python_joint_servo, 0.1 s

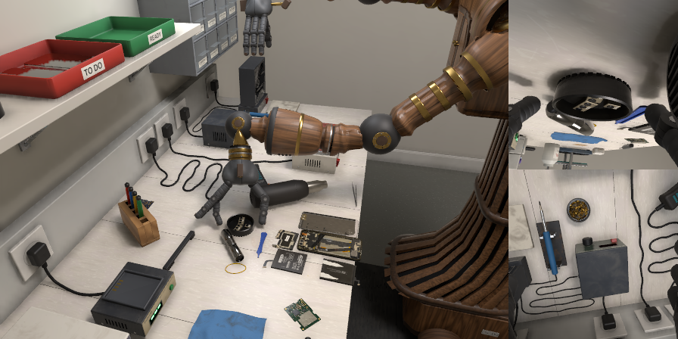R joints 90 -20 19 8 -110 -65, 703 30 1071, -7 12 -99, 3 99 12, 126, tips 0 -75 145, 23 74 147, 0 74 147, -23 74 147. L joints 43 11 52 -31 -100 7, 634 484 774, -17 60 -78, -95 -31 -3, 88, tips 0 54 145, 23 -103 129, 0 -52 146, -23 -103 129. Torso joints 677. Camera 370 1184 1402, 26 -80 -54, -96 -29 -3
right.servo_j([1.565, -0.357, 0.337, 0.141, -1.925, -1.137])
right.gripper.move(0.126)
right.move_thumb(0.000, -0.075, 0.145)
right.move_index(0.023, 0.074, 0.147)
right.move_middle(0.000, 0.074, 0.147)
right.move_ring(-0.023, 0.074, 0.147)
left.servo_j([0.743, 0.185, 0.916, -0.539, -1.745, 0.120])
left.gripper.move(0.088)
left.move_thumb(0.000, 0.054, 0.145)
left.move_index(0.023, -0.103, 0.129)
left.move_middle(0.000, -0.052, 0.146)
left.move_ring(-0.023, -0.103, 0.129)
torso.move(0.677)

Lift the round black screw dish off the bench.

right.servo_j([1.564, -0.357, 0.338, 0.141, -1.926, -1.137])
left.servo_j([0.745, 0.186, 0.909, -0.538, -1.741, 0.122])
left.gripper.move(0.089)
left.move_index(0.023, -0.105, 0.127)
left.move_middle(0.000, -0.053, 0.146)
left.move_ring(-0.023, -0.105, 0.127)
